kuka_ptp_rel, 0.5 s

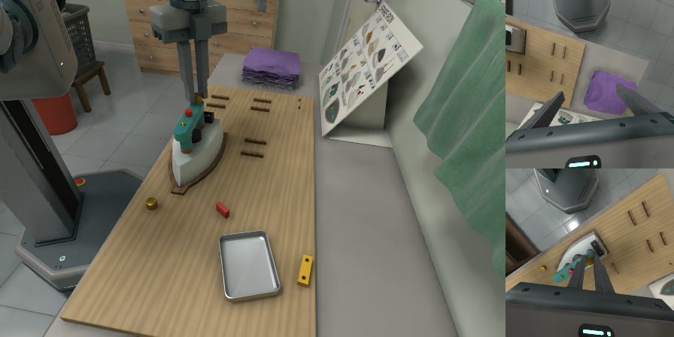R joints -23 128 33 125 121 -73 116, 445 -336 158, 0 0 -100, 92 39 0, 20. L joints 119 5 -99 61 -61 98 -124, 660 -14 263, 0 0 -100, 0 100 0, 128. Torso joints 539. Base. Camera 394 -882 448, 24 69 -68, 96 -28 6

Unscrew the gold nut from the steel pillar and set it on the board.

R: PTP_REL {A1 -5.71, A2 -4.20, A3 8.85, A4 0.13, A5 -2.81, A6 -5.63, A7 -49.02}
R: GRIP(0.0)
L: PTP_REL {A1 -0.06, A2 0.12, A3 -0.01, A4 0.23, A5 -0.04, A6 -0.13, A7 0.08}
SET_torso({t1 1.1})
